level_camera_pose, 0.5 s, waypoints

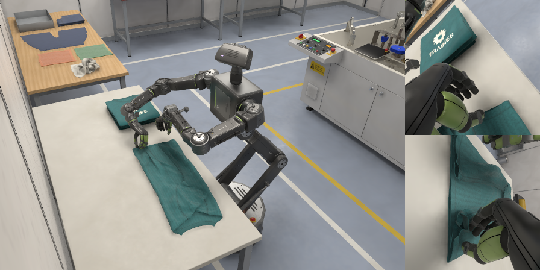R -335 1242 1612, -16 86 -48, 95 1 -30, 17, tips 15 31 125, 21 63 125, 4 63 125, -13 64 122, -28 65 109. L -183 1187 1696, 0 100 0, 47 0 -88, 28, tips 15 -25 124, 21 -68 125, 4 -69 125, -13 -69 122, -27 -70 109. Base. Camera 1274, 1 58 81, 100 -2 0
R416810653484586452595501470017t500500500i500500500m500500500r500500500l500500500 L454797674500600500547500412028t500500500i500500500m500500500r500500500l500500500 B500500500

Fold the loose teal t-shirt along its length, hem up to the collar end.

R421810655484587454595501468017m500501500 Lr500499500
